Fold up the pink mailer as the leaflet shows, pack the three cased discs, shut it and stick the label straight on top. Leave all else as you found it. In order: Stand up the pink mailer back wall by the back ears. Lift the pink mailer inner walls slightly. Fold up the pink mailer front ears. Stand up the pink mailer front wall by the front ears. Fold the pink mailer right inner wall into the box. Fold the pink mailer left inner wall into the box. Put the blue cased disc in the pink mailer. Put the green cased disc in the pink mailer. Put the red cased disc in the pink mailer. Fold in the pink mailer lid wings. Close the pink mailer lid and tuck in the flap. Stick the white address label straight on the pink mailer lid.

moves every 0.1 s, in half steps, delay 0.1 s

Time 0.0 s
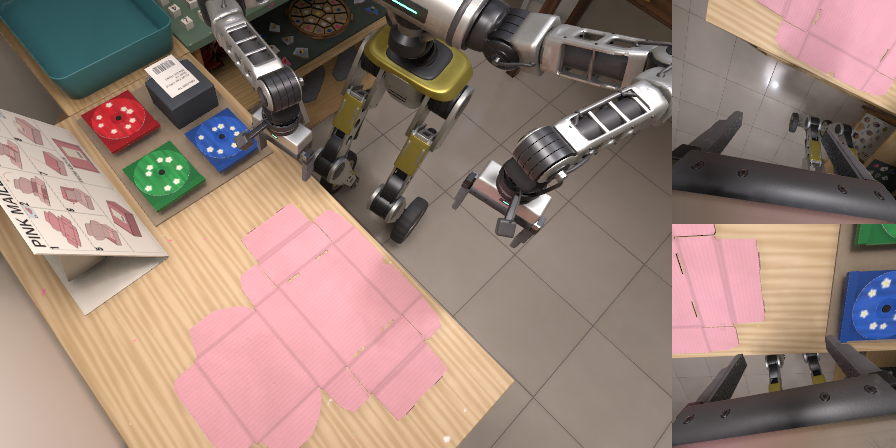C564 R486702384500600500421500561110e453657448 L579677339500600500420500561110e640622377

hold
R500494500 L500494500
R500480500e500482500 L500480500e500482500
R500464500e500464500 L500464500e500464500
R500452500e500454500 L500452500e500454500
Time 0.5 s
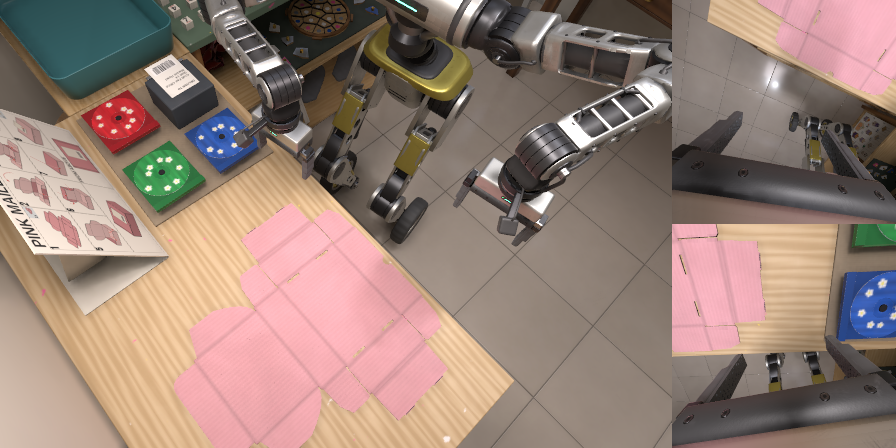C564 R486697384500600500421500561110e453653448 L579673339500600500420500561110e640618378

R500452500e500454500 L500452500e500454500
R500458500e500456500 L500458500e500456500
R500470500e500464500 L500470500e500464500
Le502482499
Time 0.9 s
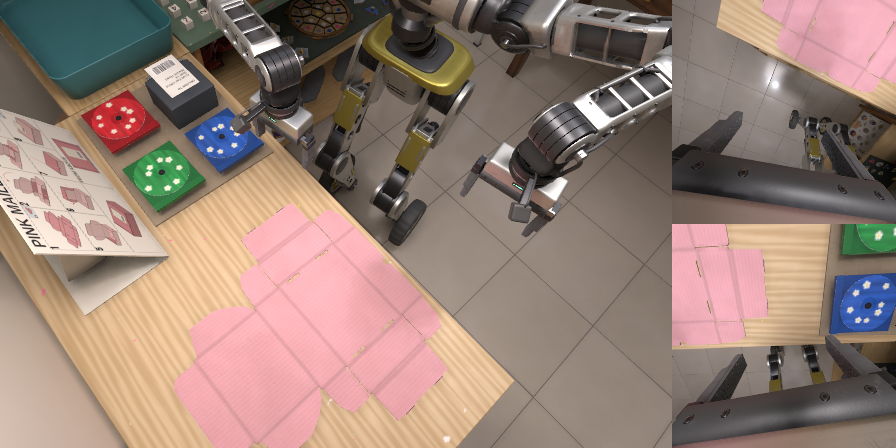C564 R486688384500600500421500561110e453644448 L579664339500600499420500561110e640609378

hold
hold
hold
hold
B500500501
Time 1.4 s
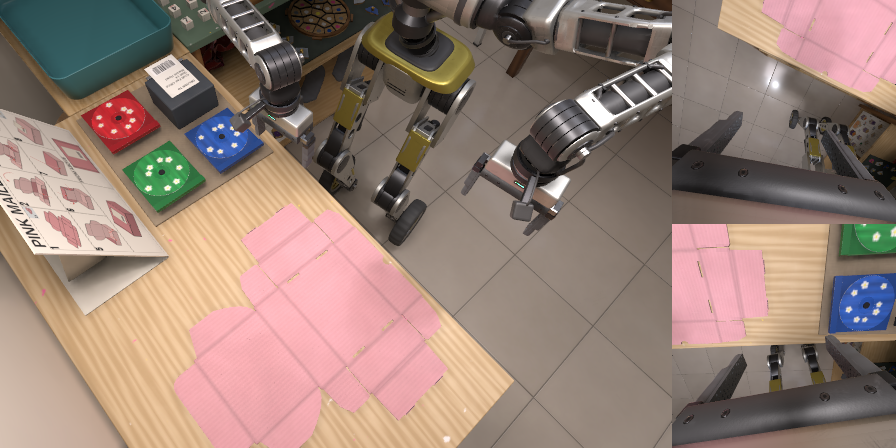C564 R486688384500600500421500561110e453643448 L579664339500600500420500561110e640609377

B500500507
B500500517
B500500530
R502500499 L503500501 B500500542
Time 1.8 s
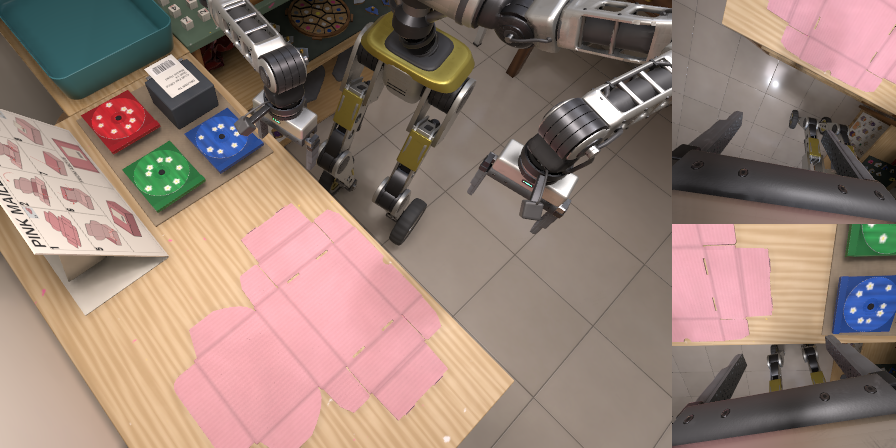C564 R490688381500600500418500557110e454643443 L585664340500600499418500557110e644609381

B500500552
R502500499 L503500501 B500500560
L502500499 B500500568
R502500499 L502500499 B500500574
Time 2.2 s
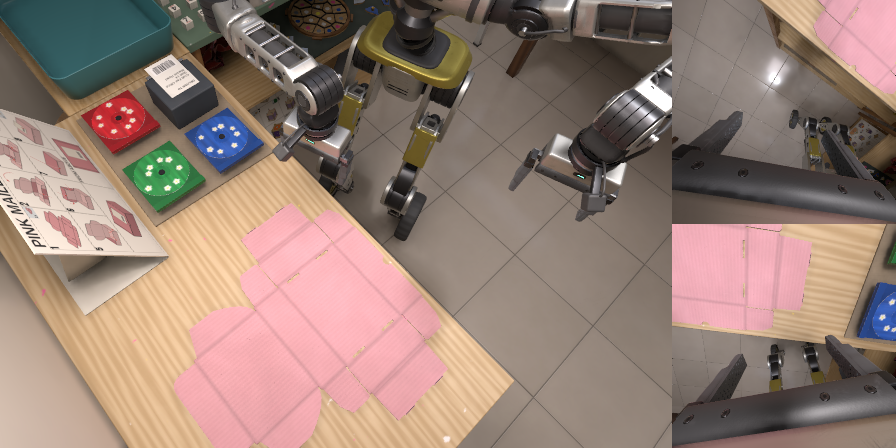C564 R507688370500600500409500542110e462643424 L608664346500600499409500542110e659609397

B500500577
B500500578
B500500578
B500500577
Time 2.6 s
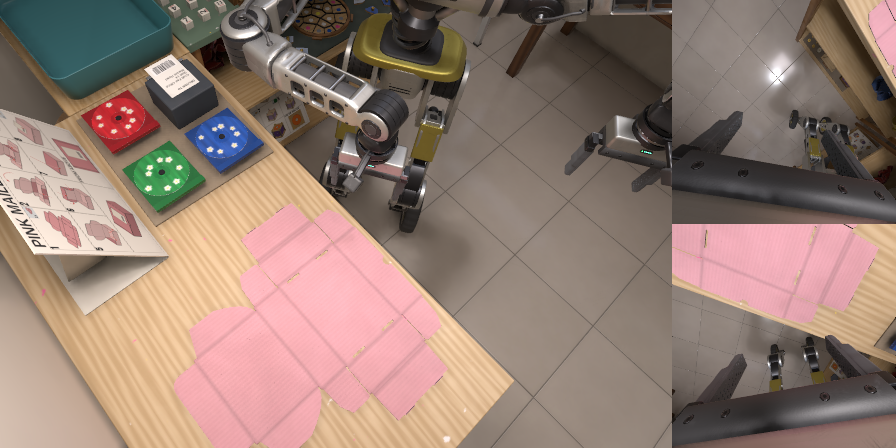C564 R536688359500600500401500517110e476643403 L639664363500600499401500517110e674609422

B500500573
B500500567
B500500559
B500500550
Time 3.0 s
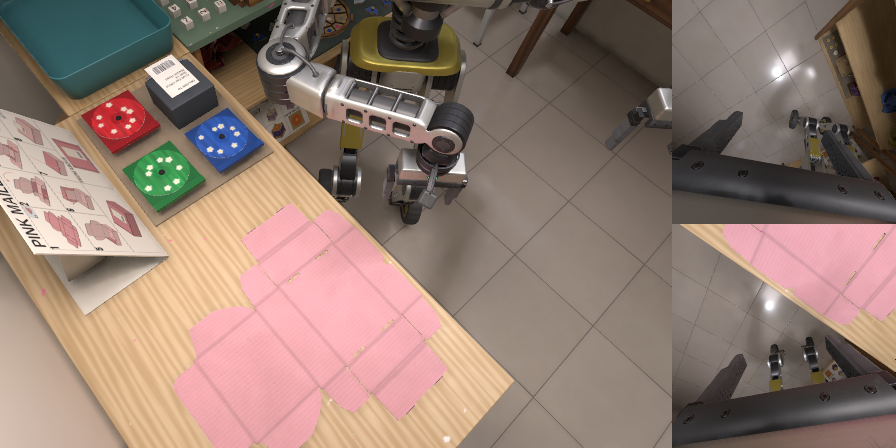C564 R556688357500600500400500500110e492643387 L657664378500600499400500499110e682609446

B500500539
R498500501 B500500528
L497500499 B500500516
R497500499 L496500497 B502500506
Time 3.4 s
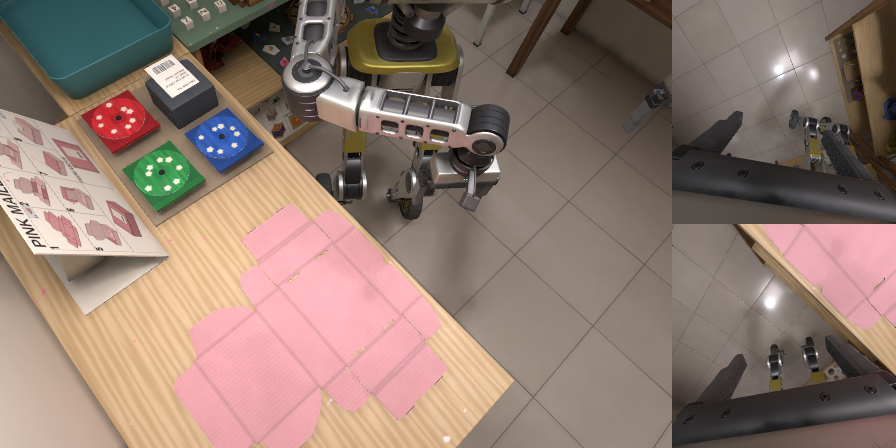C564 R567688357500600500400500490110e499643381 L665664387500600499400500490110e684609457

B512500500
B527500499
R500502496 B542500499
B553500500
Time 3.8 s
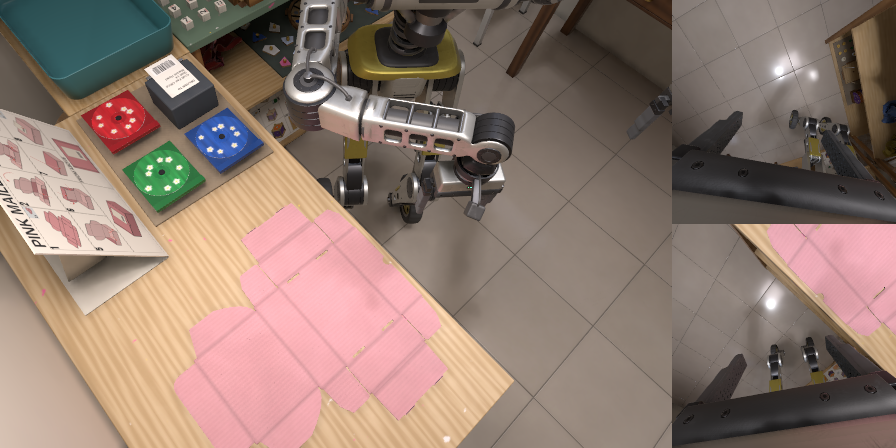C564 R567688347500600500400500491110e500643371 L666664377500600499400500490110e685609447

B558500500
B556500499
B549500499
B538500500
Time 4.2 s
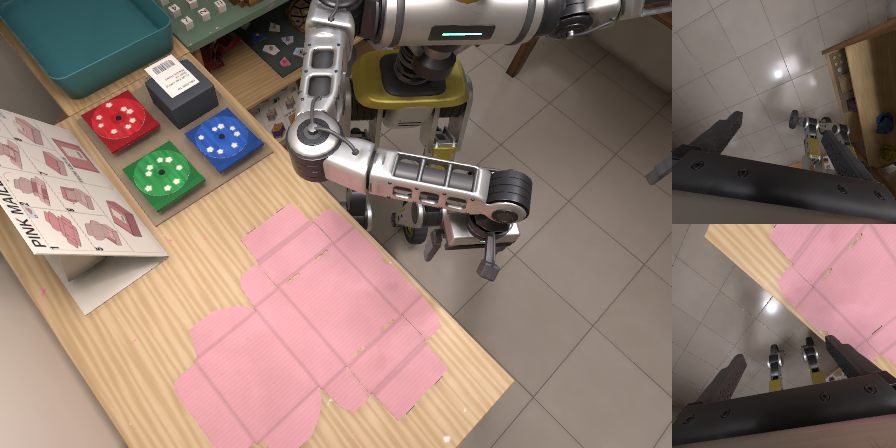C564 R569688321500600500400500491110e502643348 L668664351500600500400500491110e687609423

B524500500
B509500498
B500500491
B497500478
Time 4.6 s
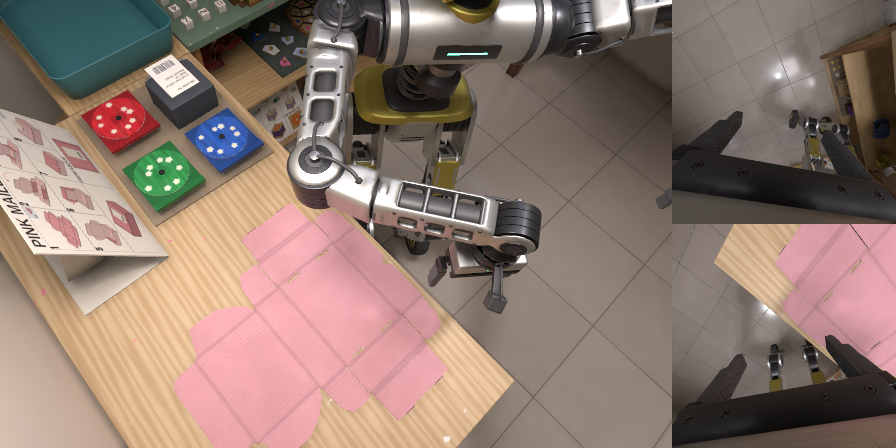C564 R569688317500600500400500492110e502643342 L668664346500600500400500492110e687609415

R497500499 B499500463
L498500496 B500500450
B501500440
R498500501 L497500499 B501500432
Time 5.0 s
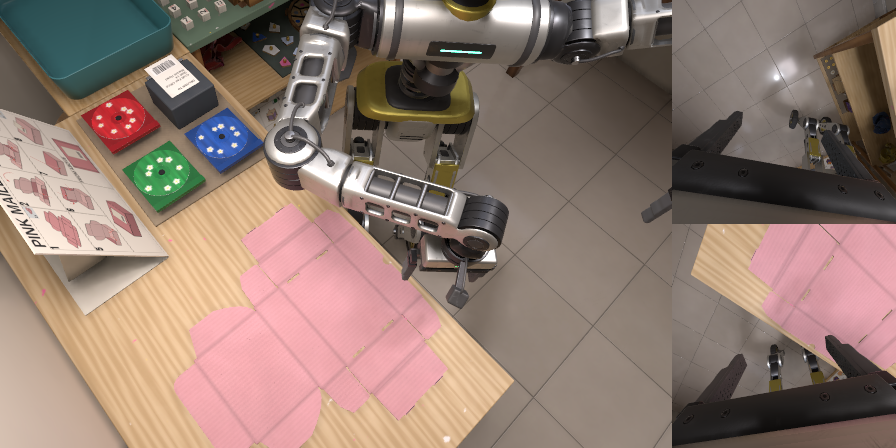C564 R552688318500600500400500506110e490643352 L655664333500600500400500505110e683608399

B501500427
B500500424
B500500425
B500500428
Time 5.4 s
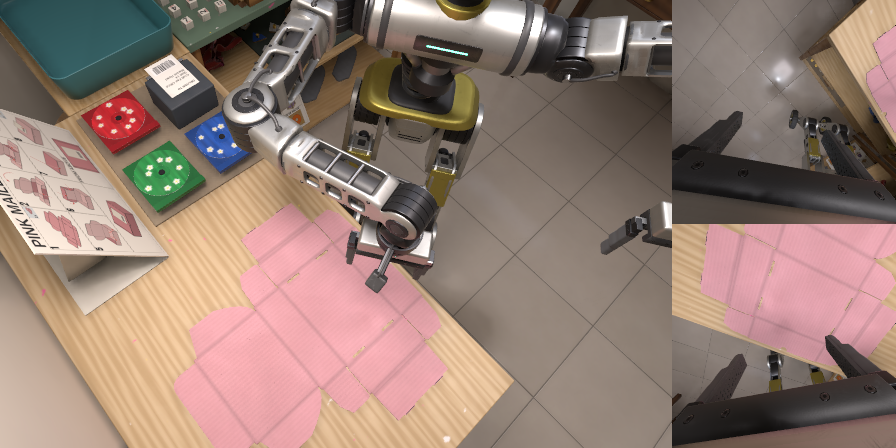C564 R527688323500600500404500527110e473643371 L630664315500600500404500527110e673608373

B500500435
B500500444
B500500455
B500500468
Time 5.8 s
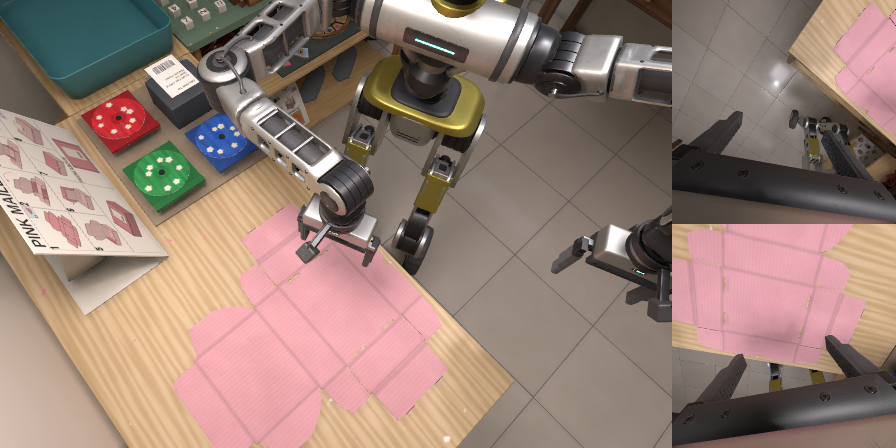C564 R509688331500600500410500543110e464643387 L609664306500600500410500543110e661608356

R502500499 L502500499 B500500482
L503500501
R504500498 L504500500
R502500499
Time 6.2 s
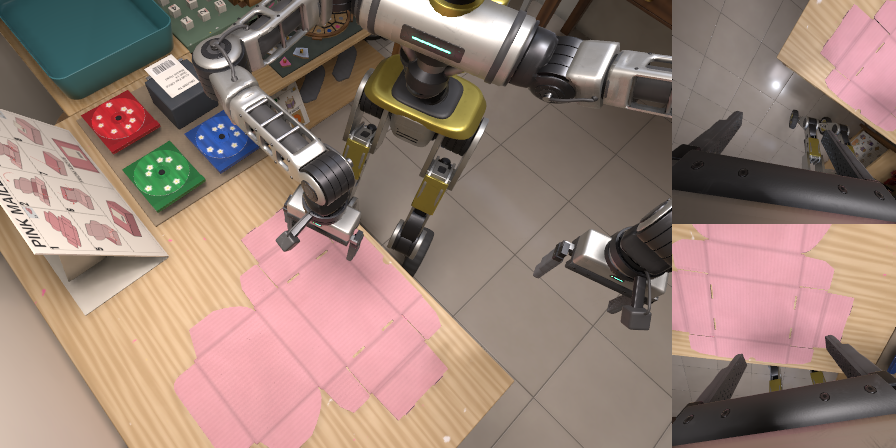C564 R506688333500600500411500546110e463643390 L605664304500600500411500546110e659609353

hold
hold
R512506505501514484500
R526512512502532468493
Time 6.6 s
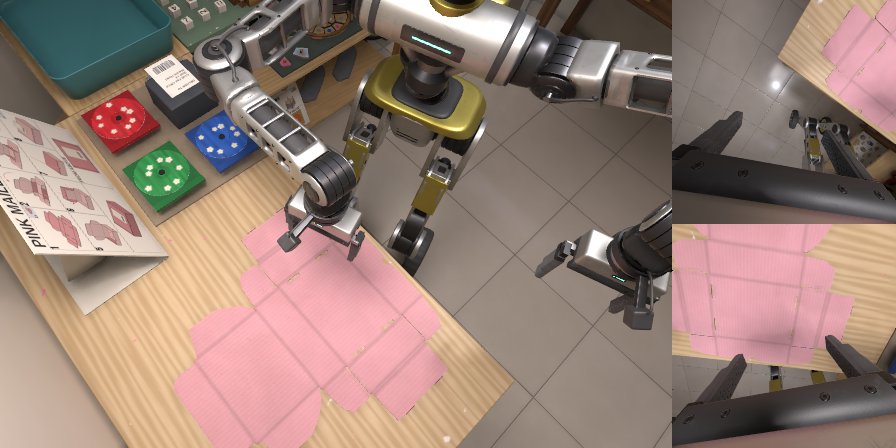C564 R508689334508600500415506552110e462644391 L605664304500600500411500546110e659609353

R536510514505548455500
R540502514508556449494
R539494507513562445500
R534486501517566445495
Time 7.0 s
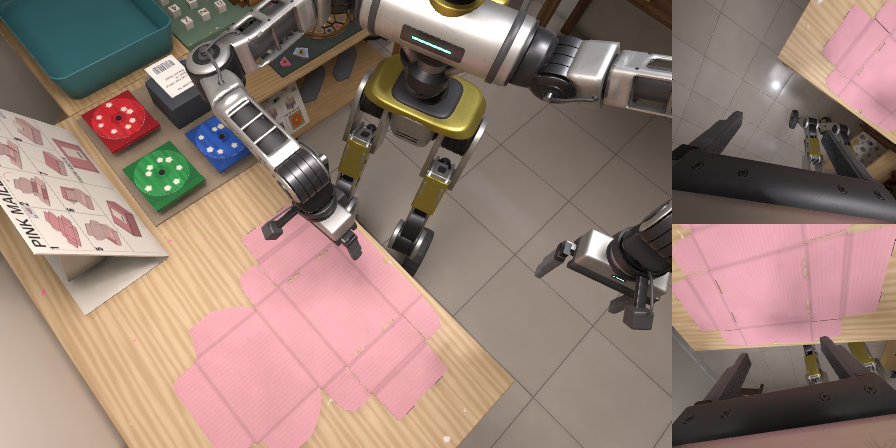C564 R515689336539592497445526579097e456653398 L605664304500600500411500546110e659609353

R529476495522566445500
R522468487523566444497 L502504499500500500497
R513462478526566445500 L506524499496506504500
R505460471529564446500 L510546497493510508497
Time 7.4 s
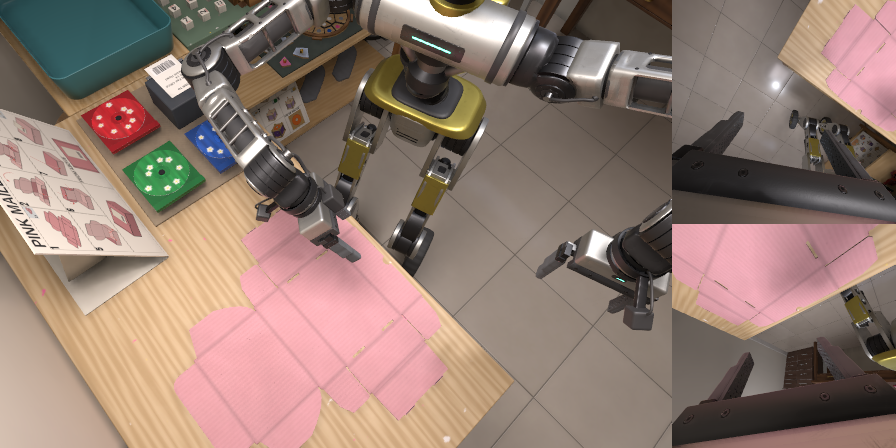C564 R519682332571568482507519598089e452662405 L606667304498600498413499549104e660610353

R498456465531564446500 L512556496491512509500
R489456461531562446500 L510556497489512510497
R478454455532562444500 L510554497489514510500
R470454452534560443497 L512556496489514510497
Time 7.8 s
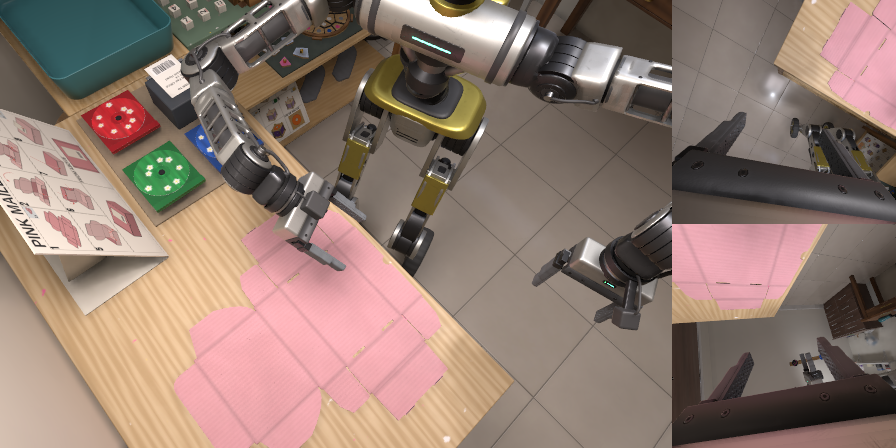C564 R517674325580547463547489587089e450667411 L608677304491599492417497556101e667623355

R462456450534558443500 L512556496489512510500
R456458448533558441500 L510556497491512509497
R448460450535556440500 L508556498491512509500
R442462451534554438500 L508556498489514510496
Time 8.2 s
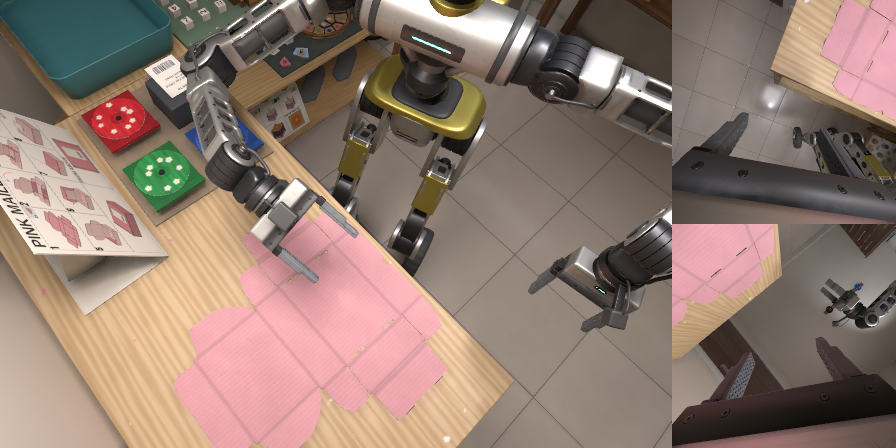C564 R506663313573523436563439549086e448668415 L610691303482597485424496564091e672646359

R437468453533554437500 L510556497489514510500
R431474456533552437500 L507558496490512507497
R431478460531550436500e480466514 L495556494488512508500
R433484464529546437500e477448512 L482552491489512510500
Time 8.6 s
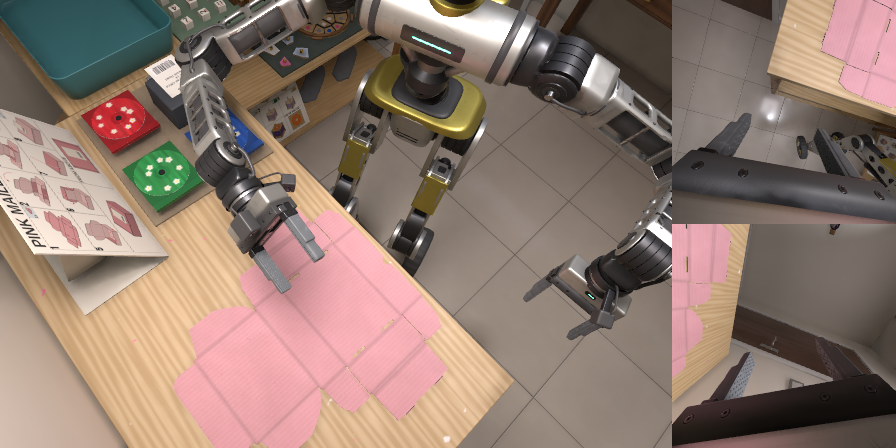C564 R494659304555512417542410515086e445664418 L611702302475595480430496571088e671665366

R450492476523534451500e480444505 L478536491495508507500
R466496486514522469500e487454504 L480518492497504504500
R478500491510516479500e490458503 L481506494
R480500492508514480500e490442498 L481504494
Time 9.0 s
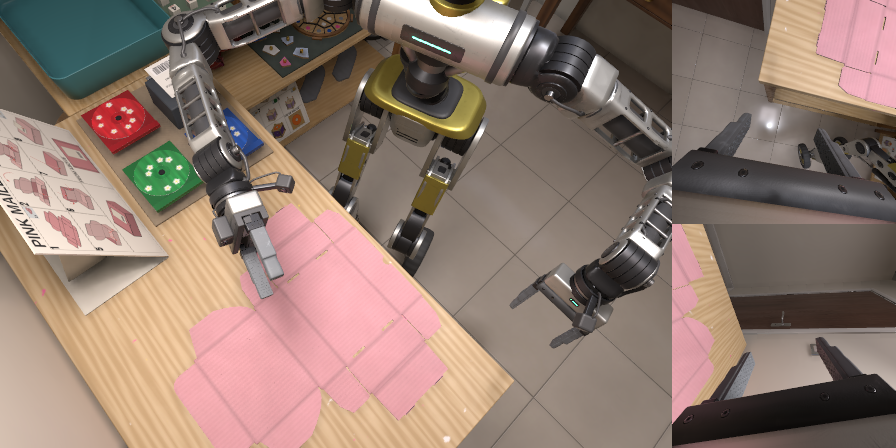C564 R486657301541510409517402497086e442654419 L606707300471593478433496574088e670667365

R485500492510512479500e492416493 L481504494498502501500e496488484
R480500492510514479500e499404489 L481506494e501492493
R477500494510516479500e505414488 L479504495e493496486
R464506491514524466500e512422488 L466504490
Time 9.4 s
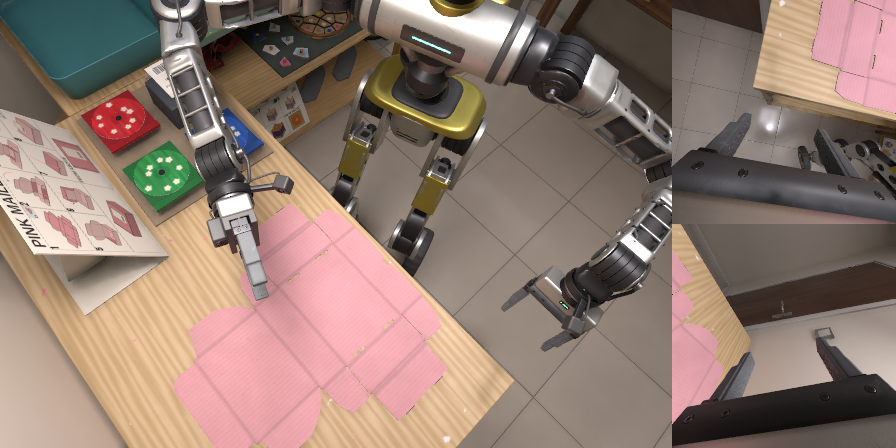C564 R482657299533510406501400490086e442637418 L602708299470593478433497575088e669666362

R452510488521532452500e517426485 L450502485
R445516489524540441500 L437500482
R445522492528544435500 L430500481
R450530498528548430500 L428500480
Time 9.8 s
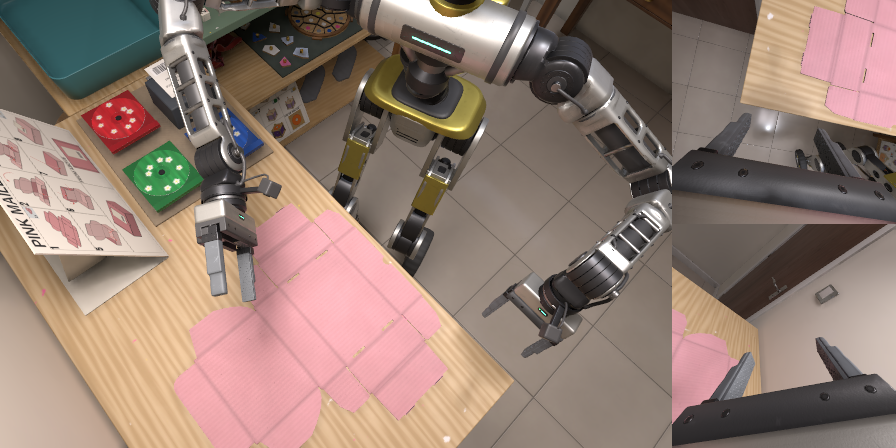C564 R471660297512517402457412480086e445623415 L590708295470593478434497575088e660673353

R457534503528550430500e521464483 L427500478
R470540511528550430500e514478488 L427498478
R479544517528550430500e509490491 L428498480
R490548525529552432500e503506492 L428500480
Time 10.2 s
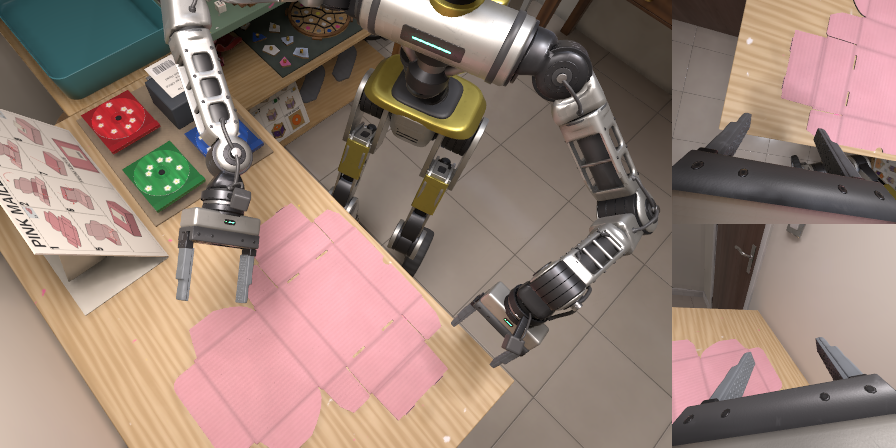C564 R464668299490536407414449490086e448618412 L574708291470593478433496575088e645680345

R501550533531554436500e505504491 L428500480
R512554543532556437500e513492485 L428500480
R524550548533558441500 L428500480
R534546559538562446500 L428500480
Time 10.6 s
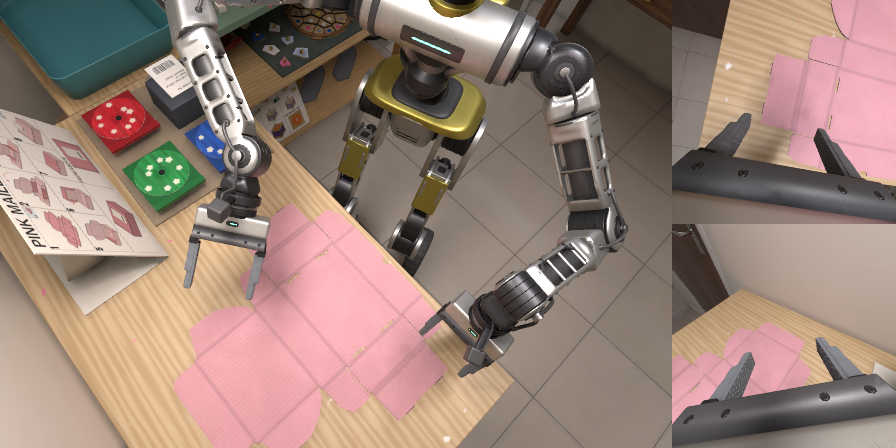C564 R466678307477563426403491522086e451617409 L559708286470593478433496575088e630682338

R541542569540564451500 L427500478
R549534581541566457500 L427500478
R556526591545568464500e529484472 L428500480
R544536572537554475500e526494471 L428500480
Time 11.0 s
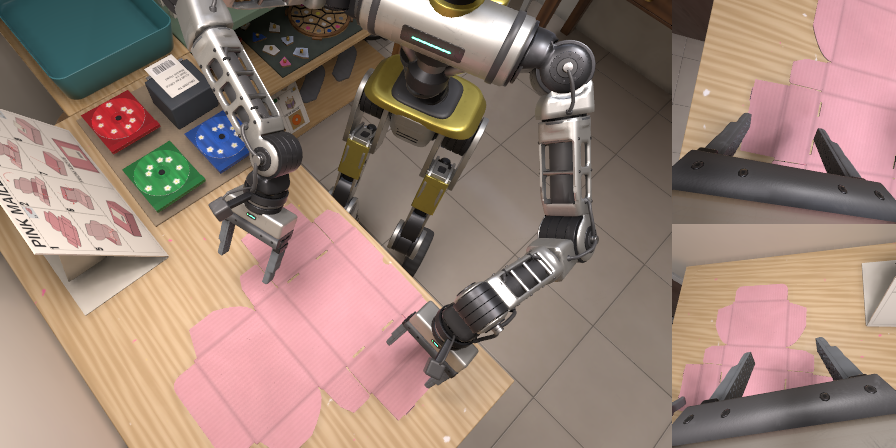C564 R475686324474589462425506565086e455614404 L543708282470593478433496575088e614681334

R515562530519528488500e514520473 L428500480
R490590498e503544474 L429504477498500501500
R484596486e501552475 L430510477
R486594485e504552476 L440524474
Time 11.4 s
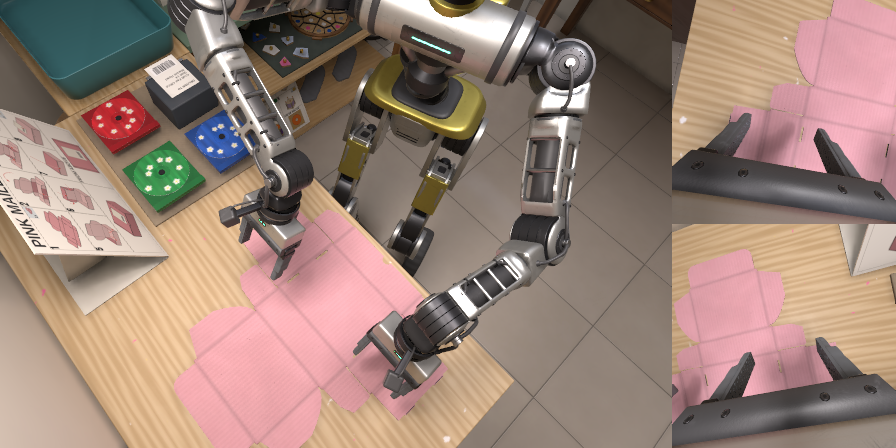C564 R476702327474593473434504575086e457622399 L528709277470593478434497575088e599677332

R487592487e506552477 L450542471
R488572490 L468540476
R494534496 L486522489
R499506498
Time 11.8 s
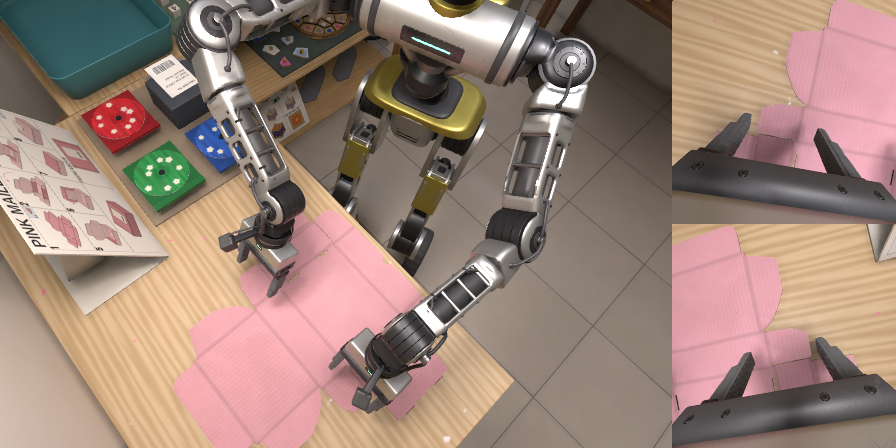C564 R474716325474593473434504575086e458630395 L520716273470593477434497575088e590675333

hold
R500500500
hold
hold
R500532500 L502532499
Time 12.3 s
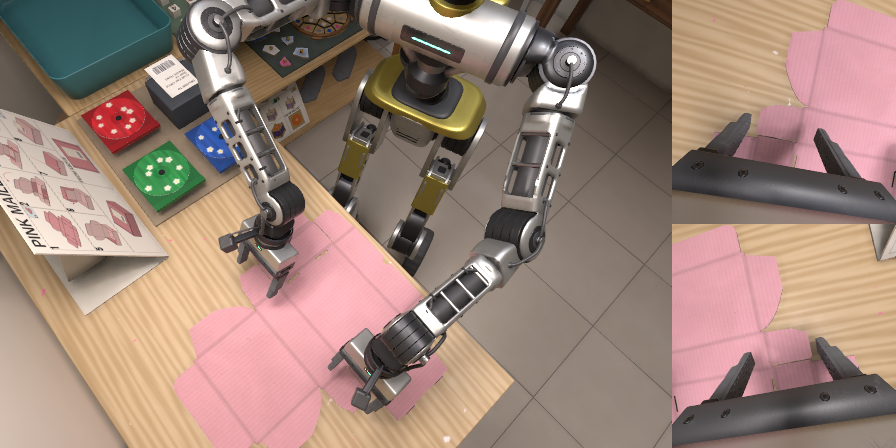C564 R474716325474593472433504575086e458630395 L520716273470593477434497575088e590675333

R501562502e497552495 L504564500
R501564502503500501500e501554493 L503566501
R498542501 L500542500
R502520499 L498520501
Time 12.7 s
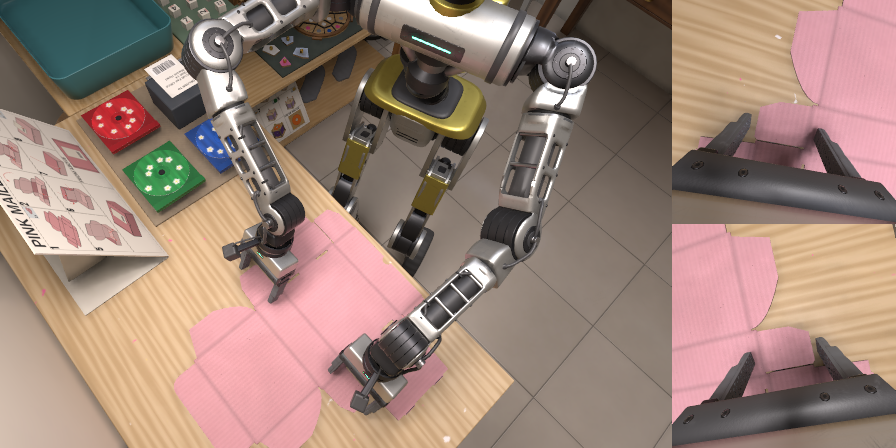C564 R474727325473592472433503575085e459639394 L521726273469592477434497575088e590678335

L500518500
R501516502
R503516501501500497489 L498518501502500499487
R505514497 L496518504
